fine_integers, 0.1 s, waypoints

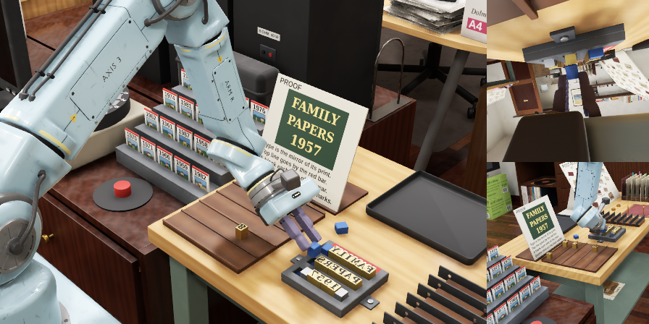R 521 -121 48, 0 -82 -57, 100 -1 1, 15. Base. Camera -194 -706 769, 60 61 -53, 71 -70 -1
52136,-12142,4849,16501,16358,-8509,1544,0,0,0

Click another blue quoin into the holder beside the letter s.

52150,-12142,3567,16583,16356,-8521,0,-1,44,0
